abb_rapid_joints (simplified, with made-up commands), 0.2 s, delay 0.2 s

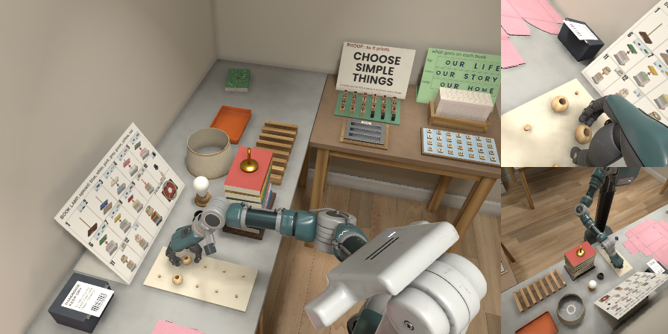R joints 41 42 -44 73 68 -52 -22, 630 -227 24, 0 1 -100, 82 57 0, 42, tips 15 18 124, 24 75 126, 6 75 125, -10 41 66, -21 39 60. Torso joints 717. Base. Camera 103 239 1054, 38 -61 -69, -85 -52 -1
MoveAbsJ [40.8,41.6,-44.0,73.3,67.8,-52.3,-21.6], v10, fine, tool0;
g_MoveTo 41.6;
Set_thumb [15.0,18.2,124.4];
Set_index [23.5,74.7,125.5];
Set_middle [6.5,75.0,125.0];
Set_ring [-9.8,40.5,66.0];
Set_little [-21.3,39.2,59.5];
Set_torso [716.8];
Set_base [0.0,0.0,0.0];

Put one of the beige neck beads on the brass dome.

MoveAbsJ [40.9,41.7,-44.0,73.5,67.8,-52.6,-21.4], v10, fine, tool0;
g_MoveTo 31.9;
Set_thumb [15.1,23.3,124.3];
Set_index [23.6,69.8,125.4];
Set_middle [6.5,70.0,125.0];
Set_ring [-9.8,40.5,66.3];
Set_little [-20.7,38.8,59.7];
Set_base [0.0,-0.1,0.0];
